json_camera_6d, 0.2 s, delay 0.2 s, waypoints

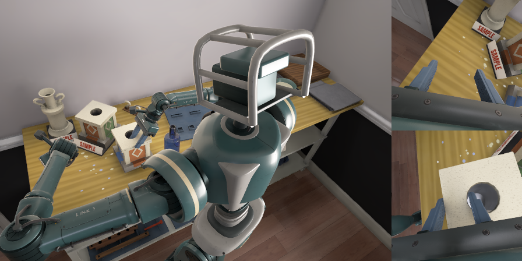R -255 45 1093, -56 76 33, -53 -63 57, 44. L -516 101 956, -55 21 81, 66 -49 57, 70. Base. Camera 968, 9 -71 -70
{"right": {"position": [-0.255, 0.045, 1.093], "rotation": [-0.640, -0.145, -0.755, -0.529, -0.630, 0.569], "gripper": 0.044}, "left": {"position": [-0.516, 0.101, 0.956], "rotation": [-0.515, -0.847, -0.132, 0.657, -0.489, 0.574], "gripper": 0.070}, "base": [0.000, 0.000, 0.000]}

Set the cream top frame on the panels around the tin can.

{"right": {"position": [-0.255, 0.044, 1.093], "rotation": [-0.637, -0.144, -0.757, -0.528, -0.634, 0.565], "gripper": 0.054}, "left": {"position": [-0.515, 0.102, 0.956], "rotation": [-0.515, -0.847, -0.132, 0.657, -0.489, 0.573], "gripper": 0.070}, "base": [0.000, 0.000, 0.000]}
